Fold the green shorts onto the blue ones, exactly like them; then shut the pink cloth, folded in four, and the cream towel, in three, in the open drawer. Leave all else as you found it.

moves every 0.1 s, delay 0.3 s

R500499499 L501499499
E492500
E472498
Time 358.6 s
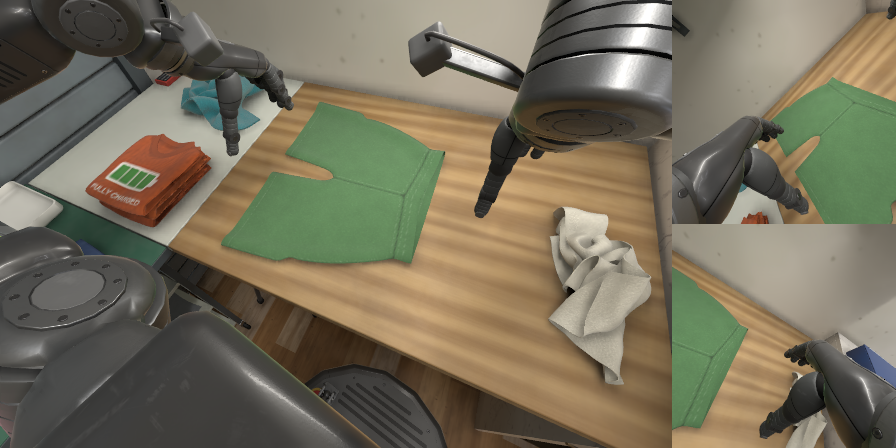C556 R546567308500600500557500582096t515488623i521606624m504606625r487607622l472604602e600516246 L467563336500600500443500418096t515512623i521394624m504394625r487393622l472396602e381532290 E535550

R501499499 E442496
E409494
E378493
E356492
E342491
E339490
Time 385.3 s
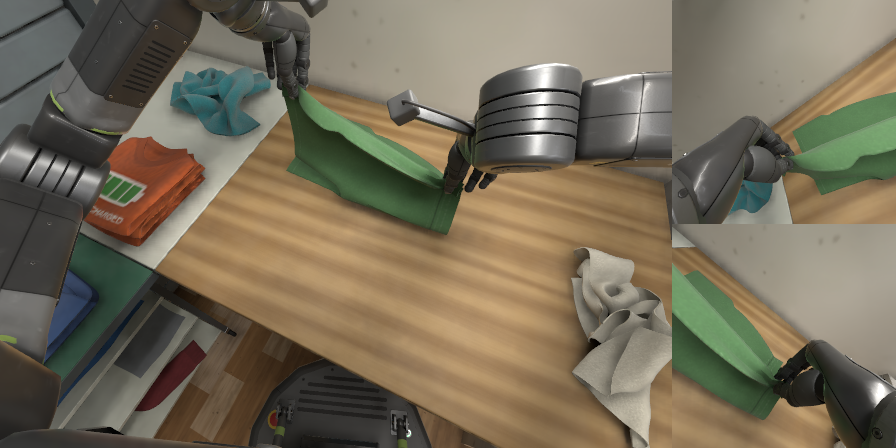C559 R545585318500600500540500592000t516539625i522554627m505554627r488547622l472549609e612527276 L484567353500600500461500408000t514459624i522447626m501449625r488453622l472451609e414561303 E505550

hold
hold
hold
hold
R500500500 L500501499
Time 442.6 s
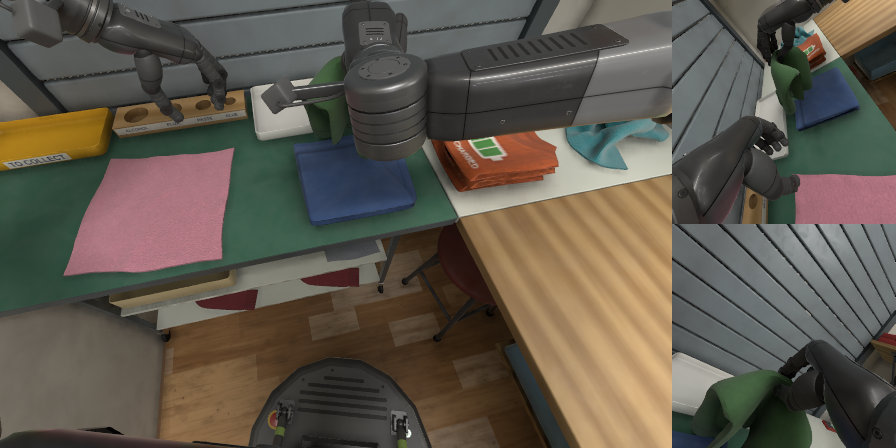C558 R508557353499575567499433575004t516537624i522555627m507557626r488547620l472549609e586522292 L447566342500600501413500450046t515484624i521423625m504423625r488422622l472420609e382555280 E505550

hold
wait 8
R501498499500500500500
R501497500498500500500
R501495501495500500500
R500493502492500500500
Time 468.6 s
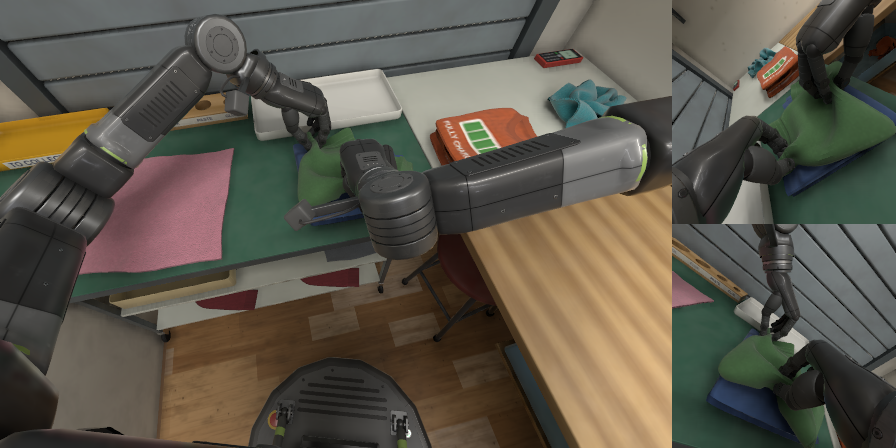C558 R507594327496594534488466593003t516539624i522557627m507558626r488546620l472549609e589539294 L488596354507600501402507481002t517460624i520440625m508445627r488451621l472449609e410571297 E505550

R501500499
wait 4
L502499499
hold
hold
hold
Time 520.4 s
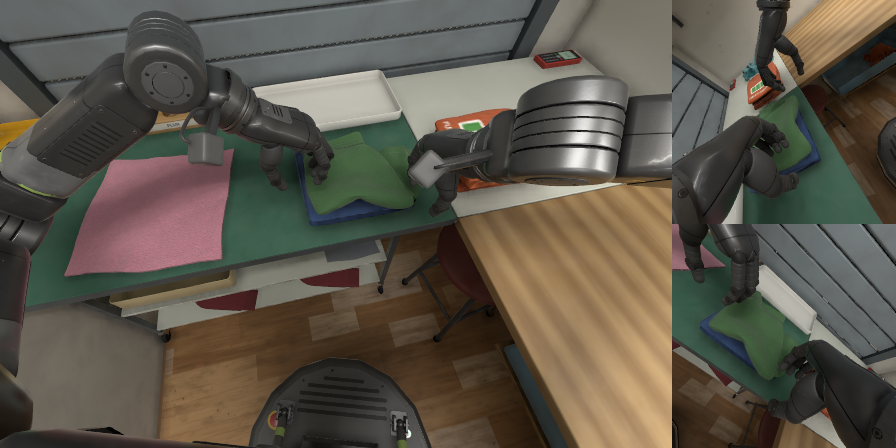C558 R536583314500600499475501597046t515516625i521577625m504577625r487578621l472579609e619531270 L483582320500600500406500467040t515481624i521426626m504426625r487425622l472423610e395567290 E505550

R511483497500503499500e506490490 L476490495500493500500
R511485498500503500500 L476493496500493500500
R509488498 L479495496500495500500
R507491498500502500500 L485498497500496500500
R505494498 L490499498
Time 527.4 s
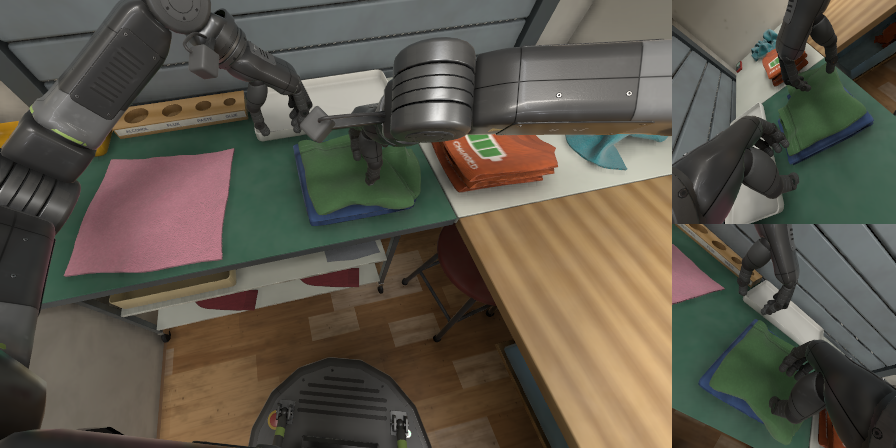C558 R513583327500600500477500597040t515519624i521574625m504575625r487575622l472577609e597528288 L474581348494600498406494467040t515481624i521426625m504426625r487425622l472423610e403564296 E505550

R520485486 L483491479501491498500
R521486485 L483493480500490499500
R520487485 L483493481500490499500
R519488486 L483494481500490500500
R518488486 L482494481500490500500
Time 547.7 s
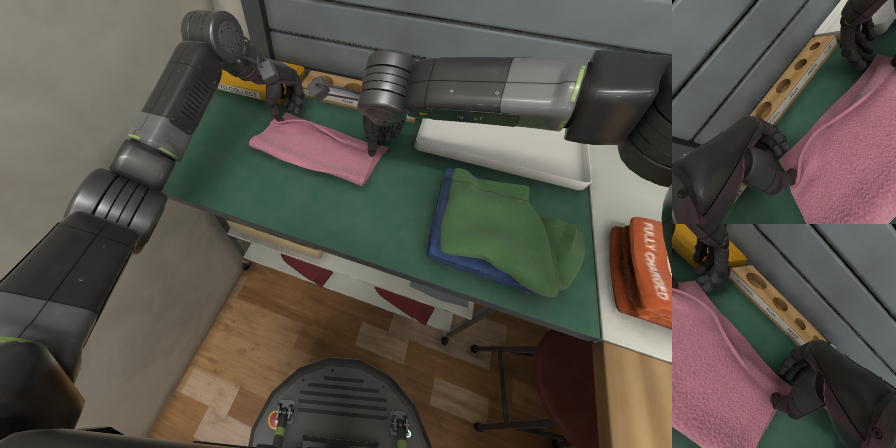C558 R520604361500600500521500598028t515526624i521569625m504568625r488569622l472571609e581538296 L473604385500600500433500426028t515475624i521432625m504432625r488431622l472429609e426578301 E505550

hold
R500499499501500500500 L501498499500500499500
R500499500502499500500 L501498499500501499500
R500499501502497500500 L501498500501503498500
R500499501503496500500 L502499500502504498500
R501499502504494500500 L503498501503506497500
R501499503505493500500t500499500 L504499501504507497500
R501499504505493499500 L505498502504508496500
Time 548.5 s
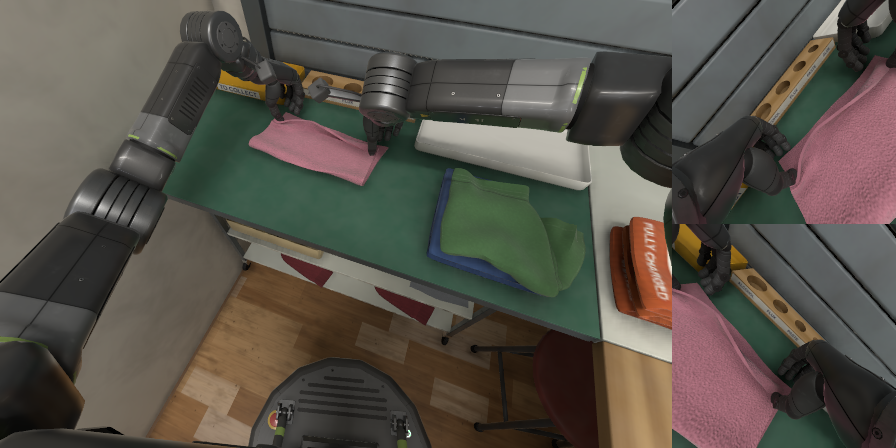C558 R520604362500600502518498598028t515526624i521569625m504568625r488569622l472571609e582538296 L473604386502600501431502428028t515475624i521432625m504432625r488431622l472429609e426578301 E505550

R501499504505493499500 L505498502503507496500
R501499505505495499500t500501500 L505498503503505496500
R501498506506496500500t500502500 L505497503504503496500
R501498506506498500500 L505498503504502496500
R501498506506499500500 L505498503504501495500
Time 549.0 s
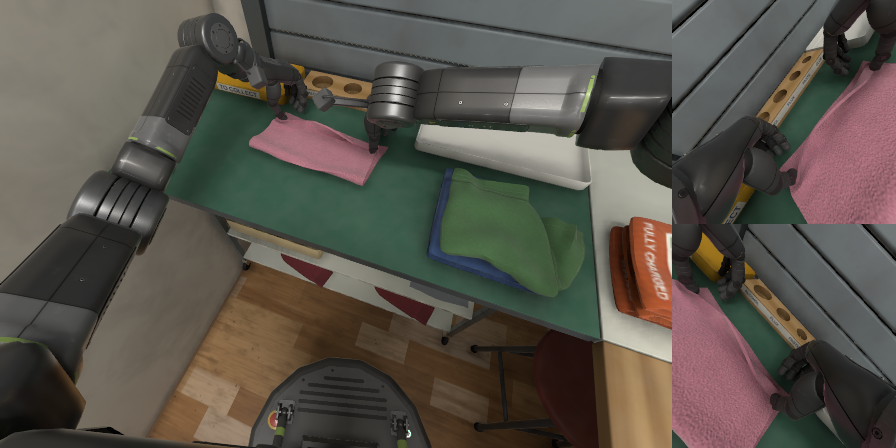C558 R520603364501599510507490599029t515524624i521569625m504568625r488569622l472571609e585538295 L475603387508599506424510436028t515475624i521432625m504432625r488431622l472429609e427578301 E505550

R502498506506500500500 L505498504504500496500
R501499506505501500500t500502499 L505499503503500496500
R501499504504500500500 L504498502
R501499502 L503499501501500498500
R501499500501500500500
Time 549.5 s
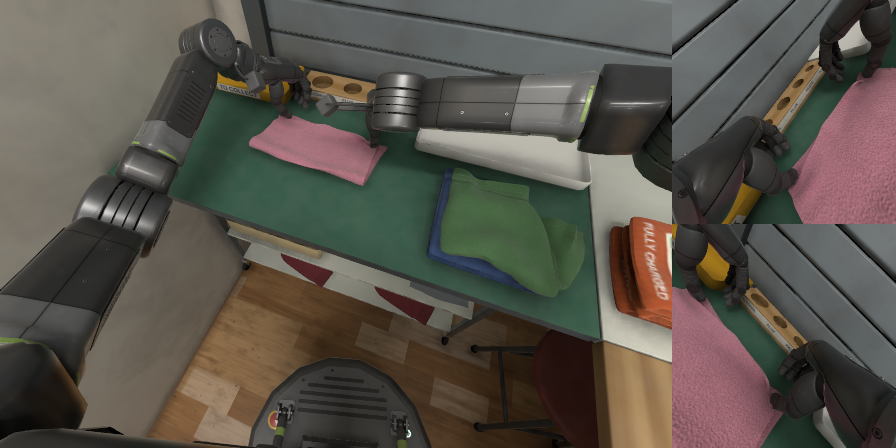C558 R520603368501598519506481598028t515525624i521569625m504568625r488569622l472571609e585539295 L478603390515598512424519438028t515475624i521432625m504432625r488431622l472429609e427580300 E505550

hold
hold
R503499499t499501500 L500497498t500503500i500497500m500497500r500497500l500497500
R506499499t499501501 L500494498500500501500t500506500i500494500m500494500r500494500l500494500
R511500499 L499490498500501502500
R515499498 L499487499499502502500
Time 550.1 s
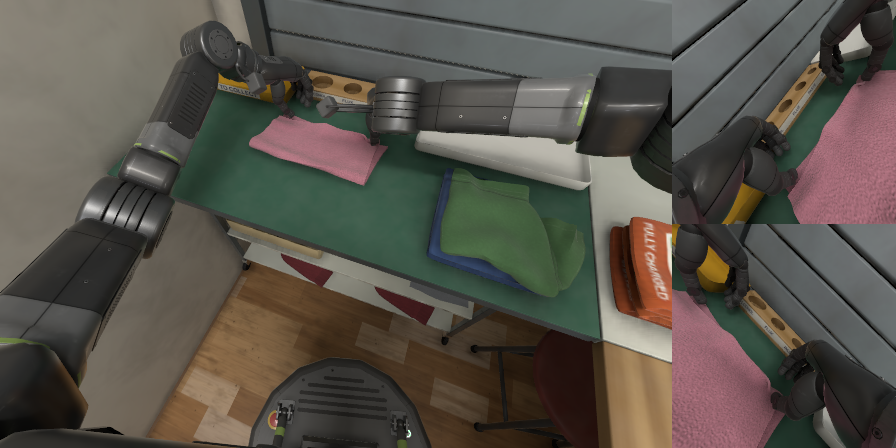C558 R520603368501598521506479598028t515525624i521569625m504568625r488569622l472571609e585539295 L478603390517598513424521439029t515475624i521431625m504432625r488431622l472429609e428580300 E505550

R519498496 L498485498499503502500
R520494494499500500500 L498484497499503502500
R516488492498500500500t499499500 L498484495499505502500
R509480492497500500500t500499500 L497485494499507502500
R504476490496500500500 L496486493499509502500
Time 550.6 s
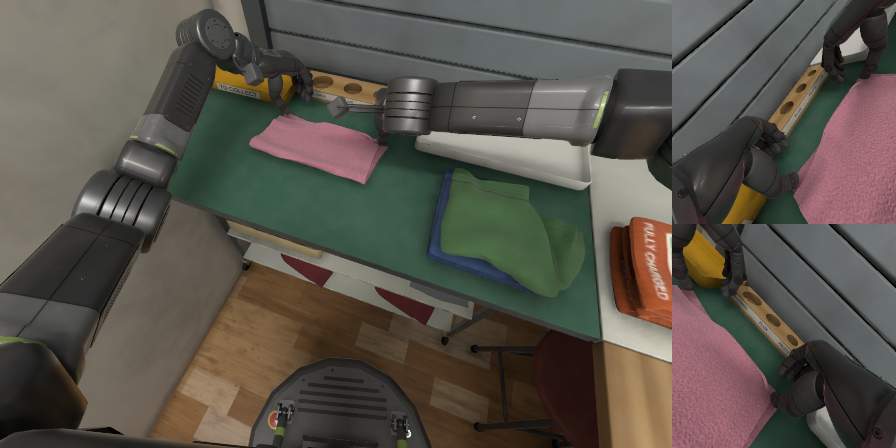C558 R526603368501598521506479598027t515527625i521569625m504568625r488569622l472571609e591539293 L478598390515598511422518441040t515481624i521426625m504426625r488425622l472423609e428577301 E505550

R502474490496500500500 L494488492499509502500
R502477488496500500500 L494489491499509502500
R503479488497500500500 L493490490499509502500
R504483486497500500500 L494491489499509502500
R505484486 L493491488499509502500
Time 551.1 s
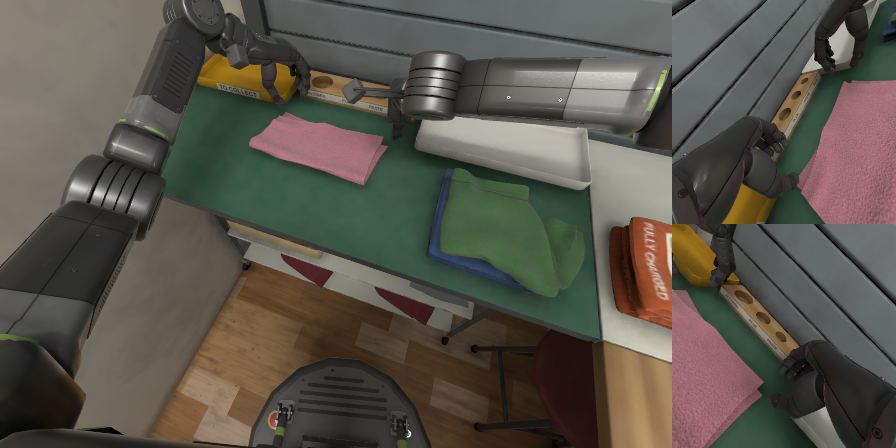C558 R530593363501599515506485599028t514526625i521568625m504568625r488569622l472571609e595532290 L475592387512599508414514452040t515481624i521426625m504426625r488425622l472423609e427572303 E505550

R505485484498500500500 L494492488498509503500
R505484483498500500500e509489492 L493493488499509503500
R505485482e508488492 L494494488499509502500
R505485482498500500500 L493495488499509501500
R505487480497500500500 L494495489499509501500
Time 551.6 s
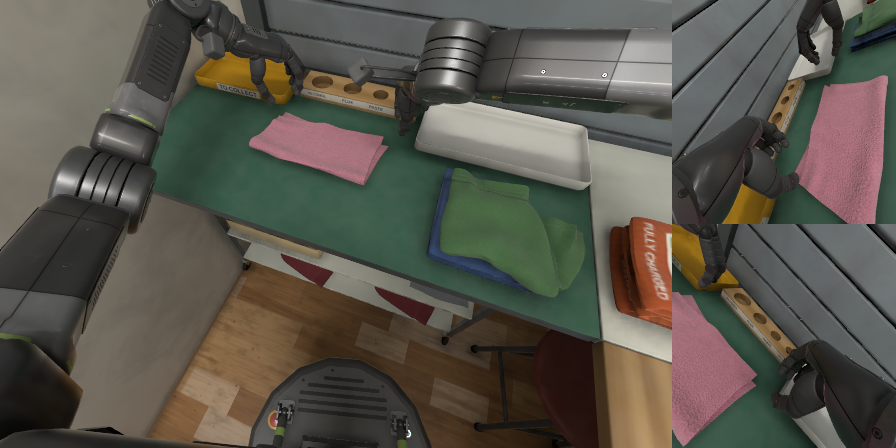C558 R532586357501599512506488599028t514526625i521568625m504568625r488569622l472571609e599527287 L472589382509599504408510463040t515481624i521426625m504426625r488425622l472423609e426569304 E505550

R505486479 L494496489500509501500
R505487478498500500500 L493496489500509501500
R505487478498500500500 L493496488500509501500
R505488477 L493496488500509501500
R506489476498500500500 L494497487500509501500
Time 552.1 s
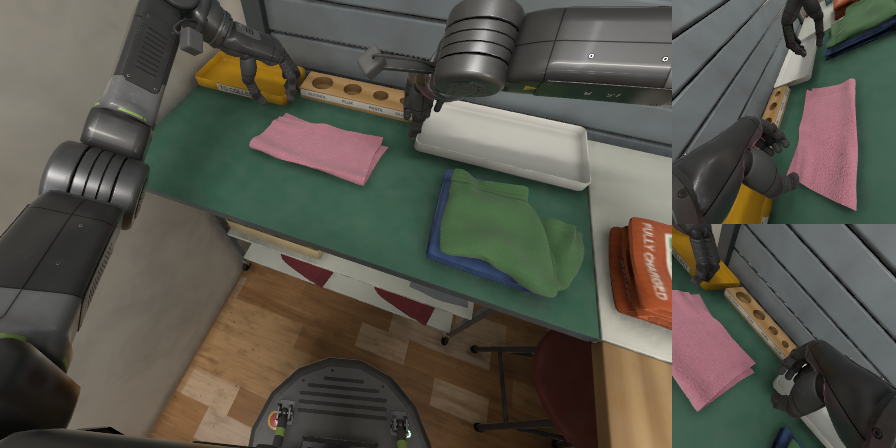C558 R534580348501600509506491599028t514526625i521568625m504568625r488569622l472571609e603523282 L469587377508600503403508477040t515481624i521426625m504426625r488425622l472423609e424568304 E505550

R506490474497500500500 L494497487500509501500
R506490473 L493497487499509501500
R506491472498500500500 L492497487499509501500
R506492472498500500500 L493497488500509501500
R506494471497500501500 L493498487500509501500
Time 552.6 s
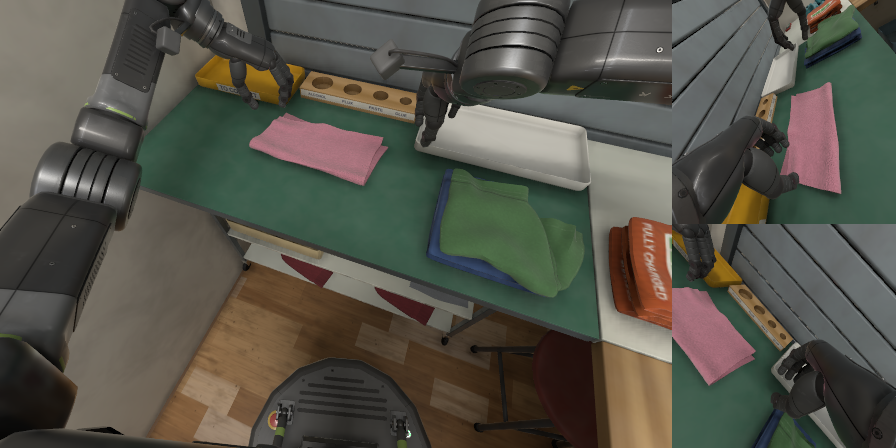C558 R537575336501600505506495600028t514526625i521568625m504568625r488569622l472571609e608520277 L465586371506600501400507494040t515481624i521426625m504426625r488425622l472423609e422568303 E505550

R506494470e511494486 L493498487500509500500
R505495473498500500500 L494498488500508500500
R504497477 L495498490500506500500
R503498483 L496499493500504501500
R502499488499500500500 L497499495500503501500
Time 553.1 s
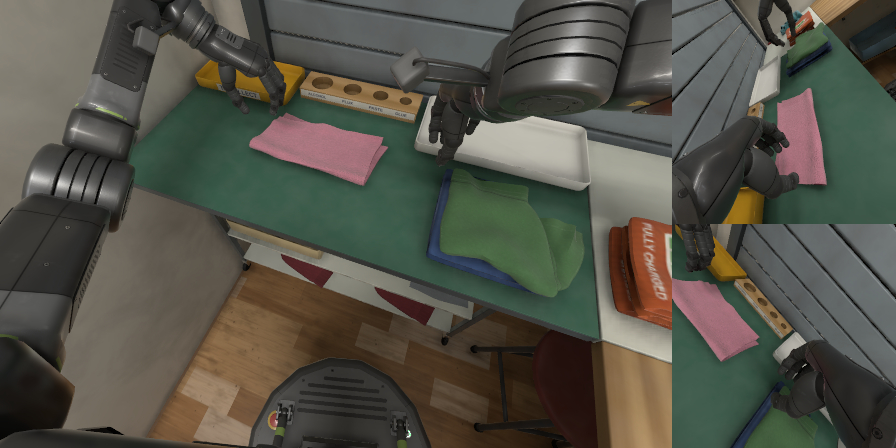C558 R539572324500600502506498600028t514526625i521568625m504568625r488569622l472571609e613518271 L462586366506600500400506507040t515481624i521426625m504426625r488425622l472423609e420568303 E505550

hold
R500499497
hold
hold
hold
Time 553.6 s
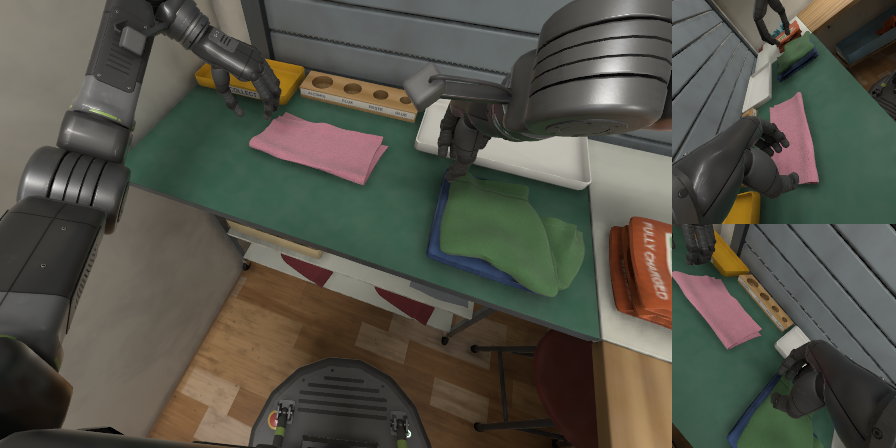C558 R540572318500600501506499600028t514526625i521568625m504568625r488569622l472571609e615517269 L461585364505600500401505513040t515481624i521426625m504426625r488425622l472423609e419568302 E505550

hold
R499498499
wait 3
B501500500
B509500500
B522501500
B533502500
L500503504499500500500 B536502500
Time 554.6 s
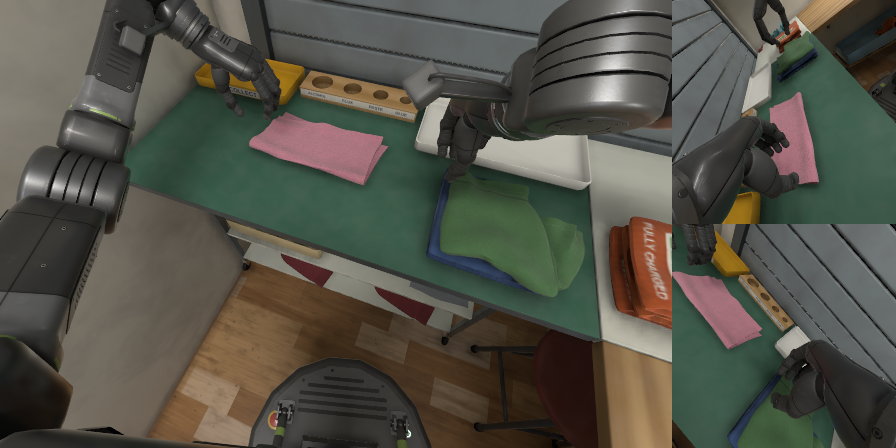C558 R540572318500600501506499600028t514526625i521568625m504568625r488569622l472571609e615517270 L461585364505600500401505513040t515481624i521426625m504426625r488425622l472423609e419568303 E505550

B529501500
B515500500
hold
hold
L500497496
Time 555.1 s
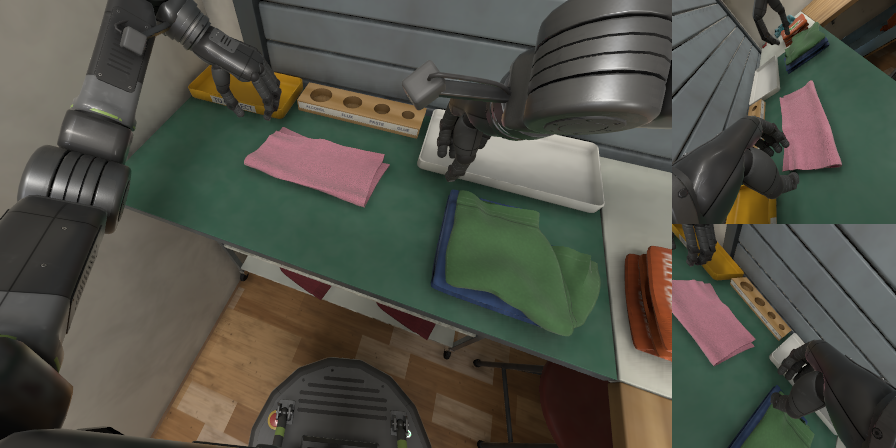C559 R540572317500600500506500600028t514526625i521568625m504568625r488569622l472571609e615517267 L461586363505600499401505513040t515481624i521426625m504426625r488425622l472423609e419568301 E505550

hold
hold
hold
hold
hold
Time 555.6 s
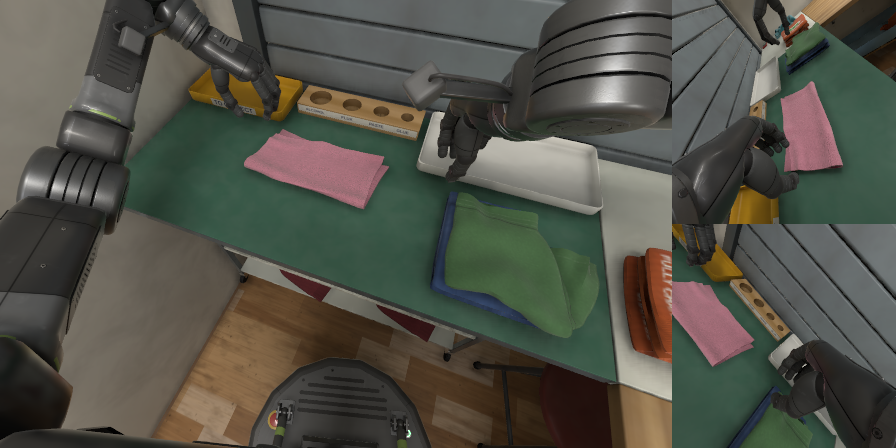C558 R540572318500600501506499600028t514526625i521568625m504568625r488569622l472571609e615517270 L461586364505600500401505513040t515481624i521426625m504426625r488425622l472423609e419568303 E505550

hold
hold
hold
L501499498500502500500
L502500497500503500500
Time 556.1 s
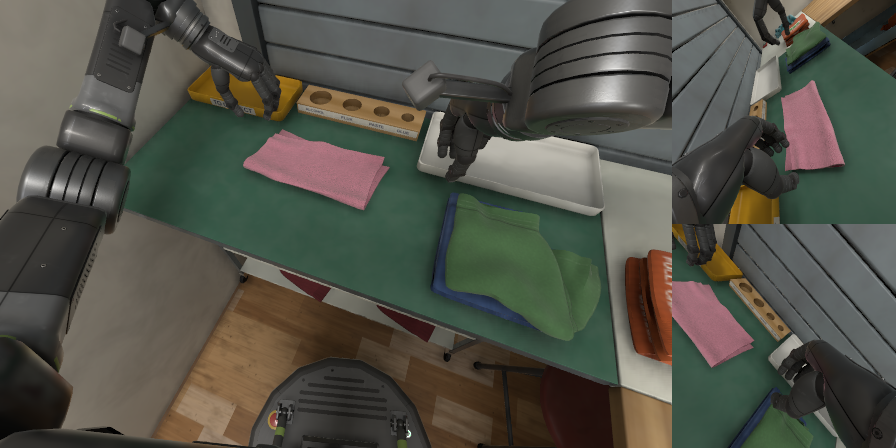C558 R540572318500600501506499600028t514526625i521568625m504568625r488569622l472571609e615517269 L461585364505600500401505513040t515481624i521426625m504426625r488425622l472423609e419568303 E505550

L504503495500506500500e501497501
L506507494500509500500e501496501
L507511493500513500500e504497502
L507515493500515500500e509499504
L507519494500516500500e509498504
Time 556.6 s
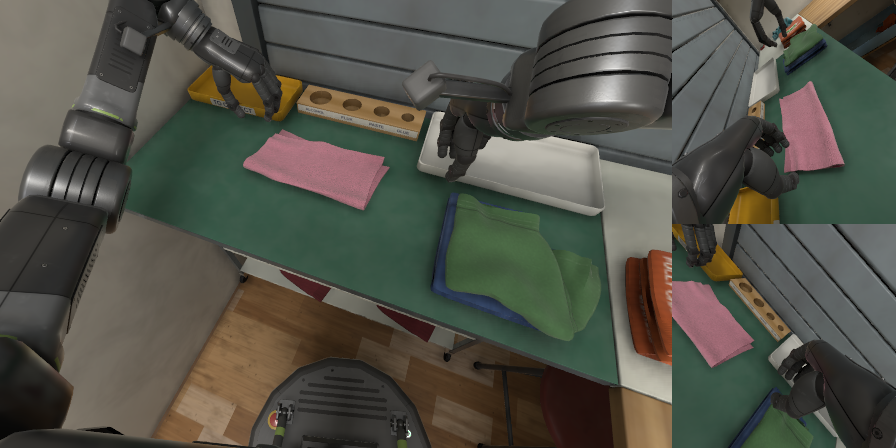C558 R540572318500600501506499600028t514526625i521568625m504568625r488569622l472571609e615517269 L462587363505600499402505520040t515481624i521426625m504426625r488425622l472423609e419568303 E505550

L505521495499515500500e508496503
L503521496500511500500e506498502
L502518497500507499500e506502501
L501514498500504500500e505504500
L500510499
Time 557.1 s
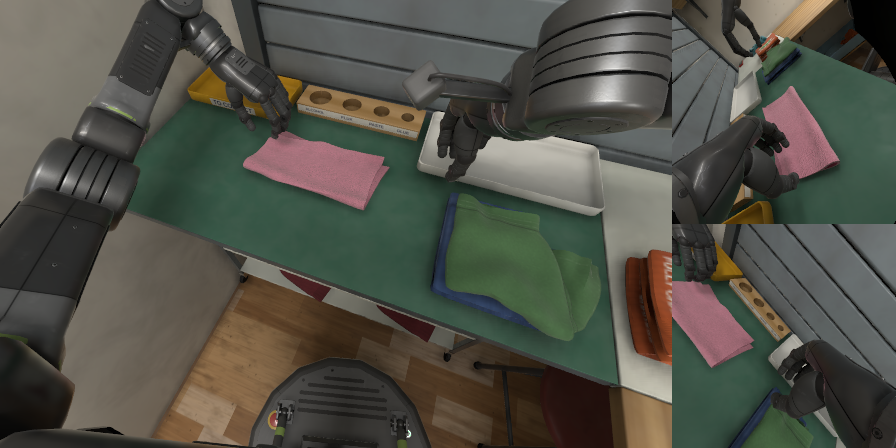C558 R540572318500600501506499600028t514526625i521568625m504568625r488569622l472571609e615517269 L465595360504600498409505541040t515481624i521426625m504426625r488425622l472423609e422567304 E505550

L500505499500501500500
hold
hold
hold
hold
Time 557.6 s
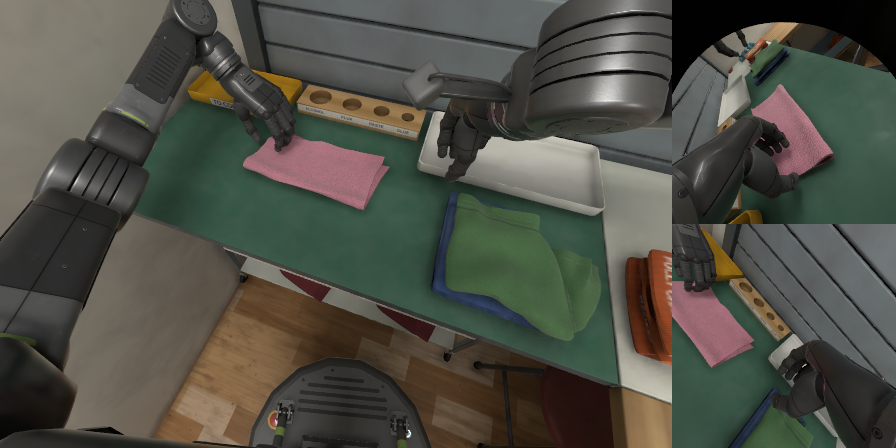C558 R540572317500600500506500600028t514526625i521568625m504568625r488569622l472571609e615517269 L465601360505600497411505546040t515481624i521426625m504426625r488425622l472423609e423568304 E505550

L500501499
L500506499500500499500
L501510498499500498500
L502512498499500497500
L502510498499500498500
L501507499
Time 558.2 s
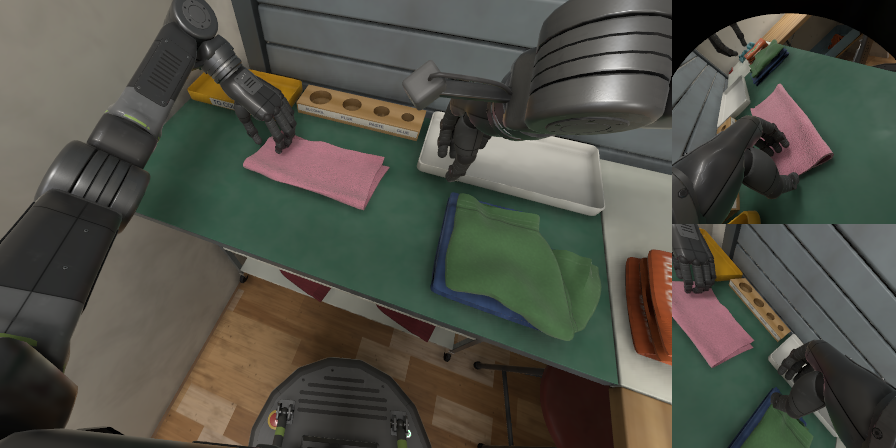C558 R540572318500600501506499600028t514526625i521568625m504568625r488569622l472571609e615517269 L465604360506600497411507546040t515481624i521426625m504426625r488425622l472423609e424569304 E505550

L501504499
hold
L500502499i499500500
Li499499500m500499500
hold
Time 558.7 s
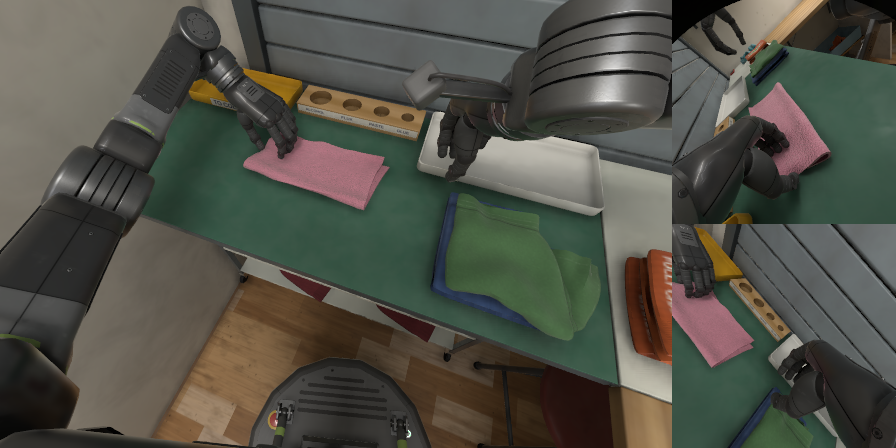C558 R540572318500600501506499600028t514526625i521568625m504568625r488569622l472571609e615517269 L466606360508600496411509546040t515481624i521426625m504426625r488425622l472423609e424570304 E505550

hold
hold
Lm499499501
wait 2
L501502499t500496500i500504500m500504500r500506500l500505500
L502502498m500505500
Lt500495500i500504500r500506500l501505500
L502503498i500505500m500505500r500506500l501505500
L502502498t500495500i500505500m500505500r500506500l500505500
L502502498t500495500i500505500m500506500r500506500l500505500
L502502498t500499500i500506500m500506500r500506500l500505500
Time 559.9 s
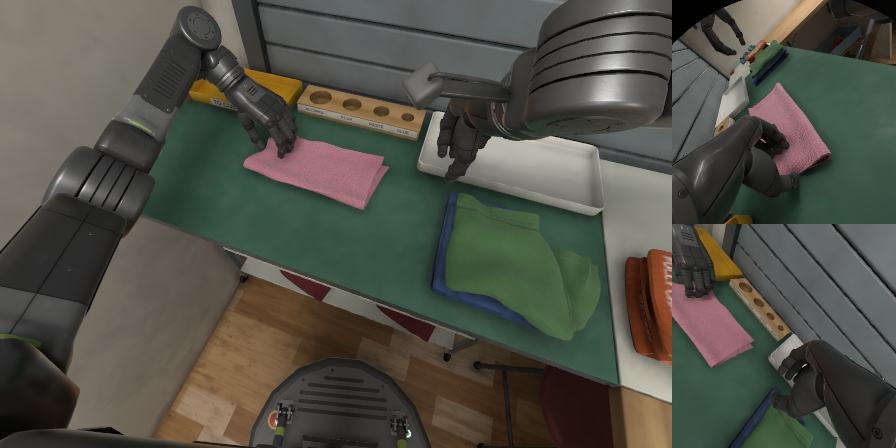C558 R540572318500600501506499600028t514526625i521568625m504568625r488569622l472571609e615517270 L466605360508600496411509546035t515479624i521429625m504429625r488431622l472429609e424570304 E505550

L502503498t500501500i500506500m500506500r500506500l500505500
L502503498i500506500m500507500r500506499l500505500
Li500507499m500507499r500506499l500505500
L501502499i500508499m500507499r500506500l500505500
L501503499m500502499r500505500l500505500
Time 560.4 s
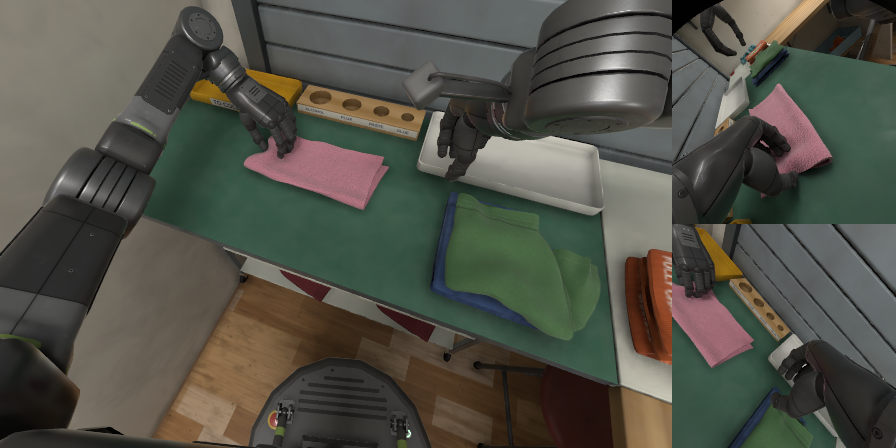C558 R540572318500600501506499600028t514526625i521568625m504568625r488569622l472571609e615517270 L467605359508600496412509546030t515480625i521435626m504435626r488440622l472437609e424571304 E505550

L501503498i500506499r500505500l500506500
L501502498i500506500r500506500l500506500
L501502498i500506500r500505500l500506500
L502502498i500507499l500505500
Li500509498
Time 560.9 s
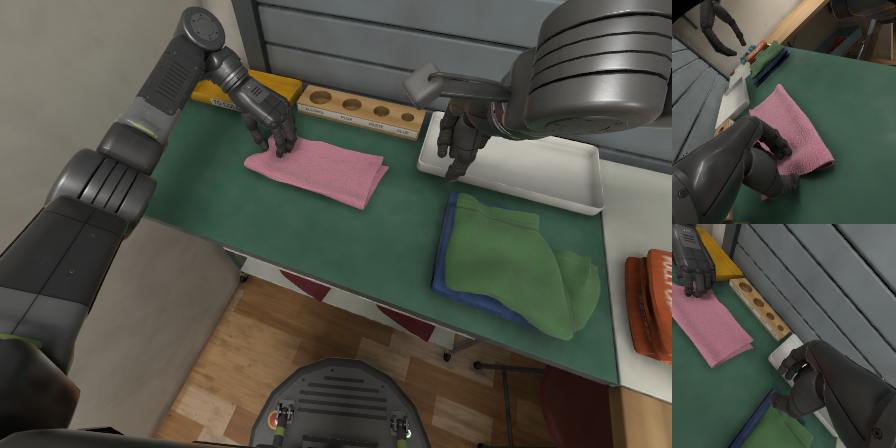C558 R540572318500600501506499600028t514526625i521568625m504568625r488569622l472571609e615517270 L468605359508600496411509546027t515482625i521442626m504439625r488448622l472445609e424571303 E505550

Lt500485498m500502500r500497500l501497500
Lt502467491i499516493m500506498
Lt505454481i498524488m501511495r500498500l500498500
Lt505458479i497527487m501512495r500501500l500502500
Lr500502500
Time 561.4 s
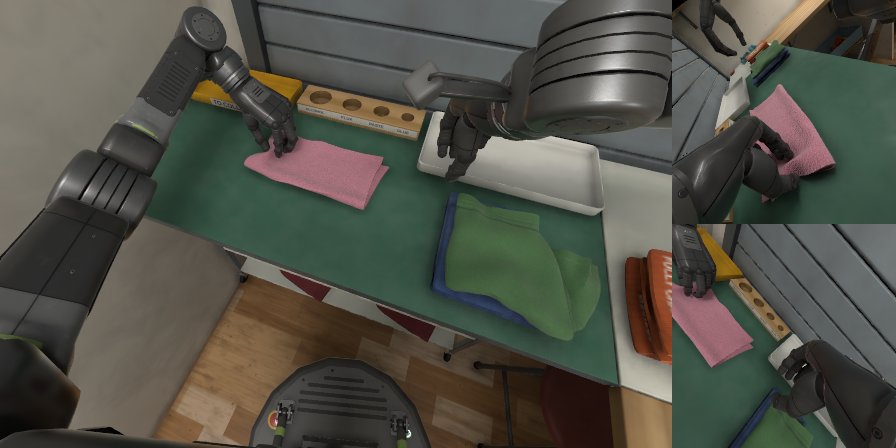C558 R540572318500600501506499600028t514526625i521568625m504568625r488569622l472571609e615517269 L469605359508600496411509545016t515475624i521447626m504441625r488451622l473449609e424572303 E505550

Lt505461479i497528485m500510496r500503500l500503500
L500502499t506459478i497528485m500511496
Lt506458478m500511496
Lt506458477m500512495
Lt506457477
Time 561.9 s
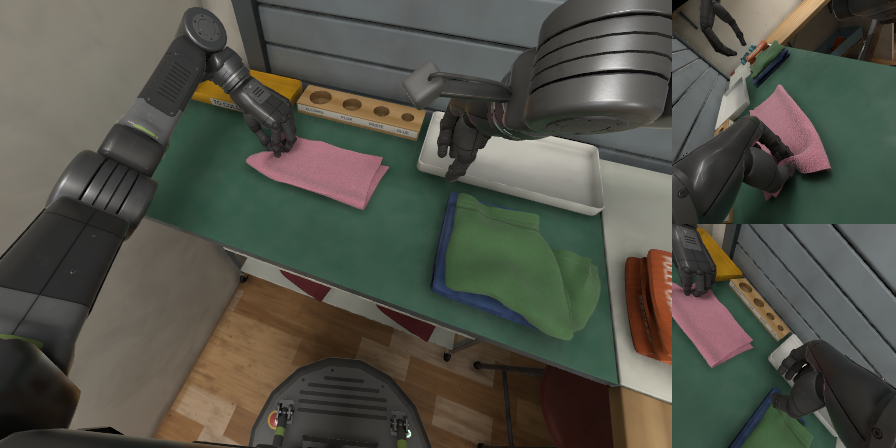C558 R540572318500600501506499600028t514526625i521568625m504568625r488569622l472571609e615517270 L469605359508600496411509545004t515467623i521450626m504447624r487452622l472451610e424572303 E505550

L500499499
Lm503512495
L500498498t506456476
L502495497501500501500
L503491496501500502500m501513493
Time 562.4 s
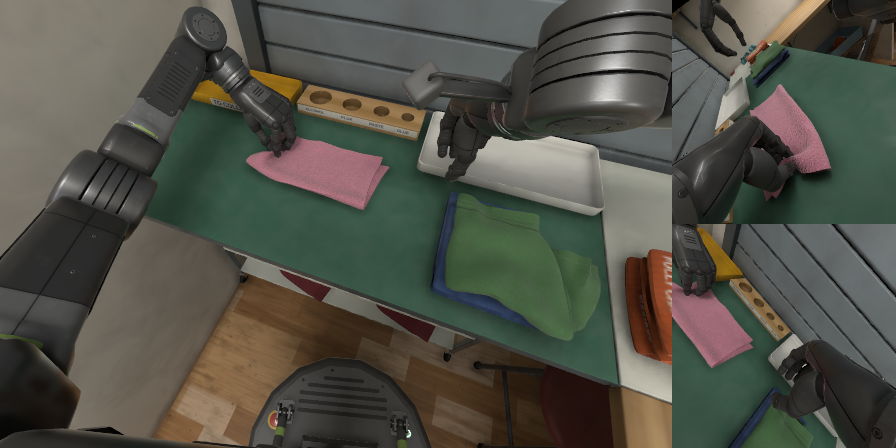C558 R540572318500600501506499600028t514526625i521568625m504568625r488569622l472571609e615517269 L469605359508600496411509545003t515467624i521449626m502448625r487453622l472451610e424571303 E505550

L505486495501500503500
L506483495501500503500
L508482495502500502500
L509483494502500502500e498492502
L510483493501500502500e497490502
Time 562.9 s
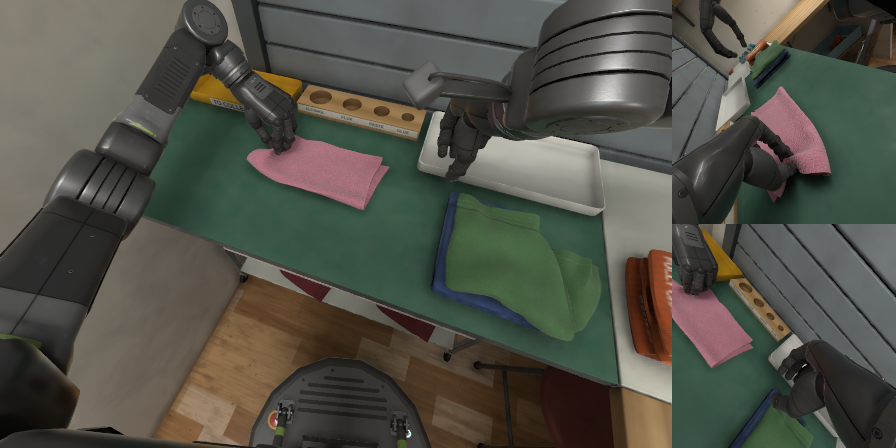C558 R540571318500600501506499600028t514526625i521568625m504568625r488569622l472571609e615517269 L471600357504600498411505546003t516466624i522450626m509448626r488453622l472451610e424571303 E505550

L510483493501500502500e498490503
L510486494501500502500
L509489494
L507491495500500501500
L505494496
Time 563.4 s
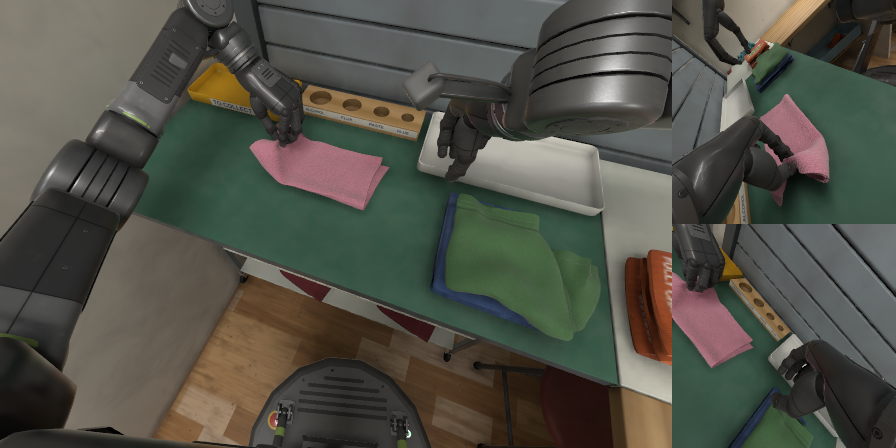C558 R540572318500600500506500600028t514526625i521568625m504568625r488569622l472571609e615517269 L475593355501600500411501546003t516467624i521450626m509448625r488453622l472451610e423568304 E505550

L503496498
hold
hold
hold
hold
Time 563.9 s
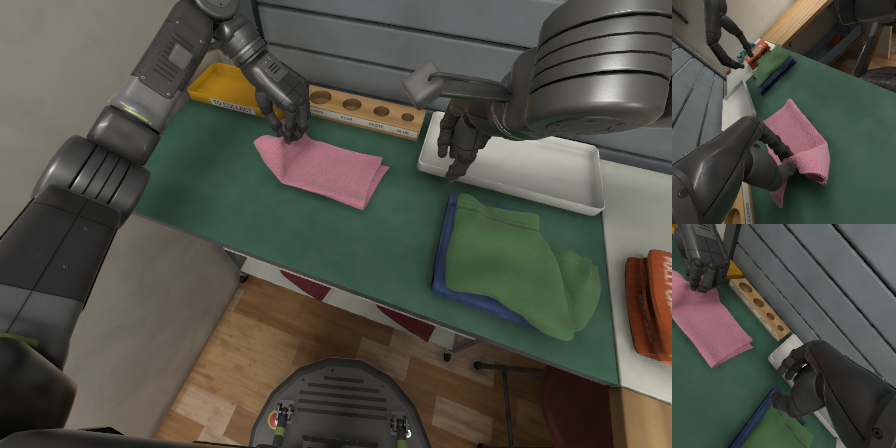C558 R540572318500600501506499600028t514526625i521568625m504568625r488569622l472571609e615517269 L477591354500600500411500546003t516467624i521450626m509448625r488453622l472451610e424567304 E505550

hold
L501498498501500501500
L503496497501500502500
L507494495502500504500
L511492494503500505500e501492503
L515492492504500506500e501488504
L517491491504500507500e504487504
L518491490504500508500
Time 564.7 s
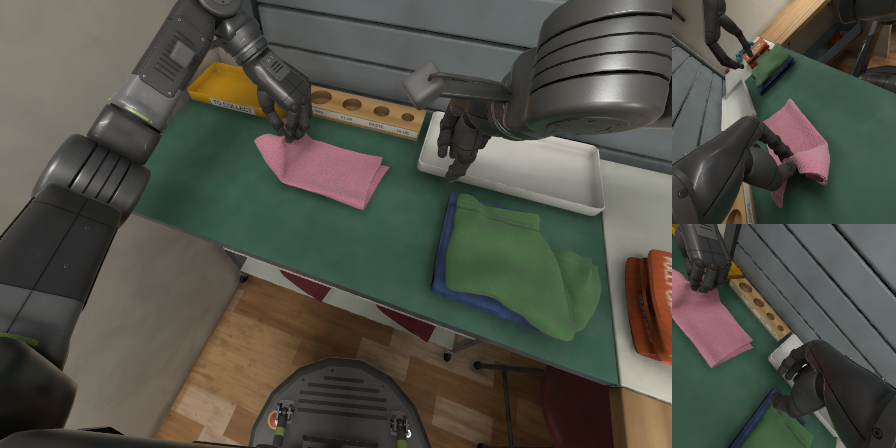C558 R540572318500600501506499600028t514526625i521568625m504568625r488569622l472571609e615517269 L479590353497600501411497546003t516467624i521450626m509448625r488453622l472451610e424566305 E505550

L518493490504500508500
L518496491504500508500
L518498491505500509500
L518500491505500509500
L518501490505500509500
